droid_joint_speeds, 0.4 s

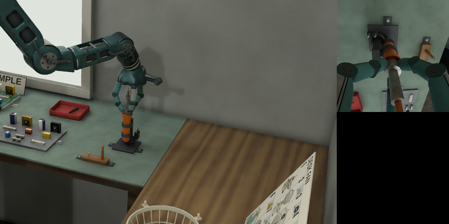R joints 23 27 71 6 -66 169, 533 -188 154, -12 3 -99, -97 22 12, 19, tips 0 -18 152, 15 9 152, -15 9 152. Torso joints 795. Camera -892 -1161 976, 78 45 -43, 53 -85 8

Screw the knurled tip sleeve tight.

[0.03, 0.00, 0.01, 0.15, -0.03, -0.23, 0.85, 0.000, -0.038, 0.012, 0.043, 0.019, 0.016, -0.045, 0.021, 0.019, 0.000]
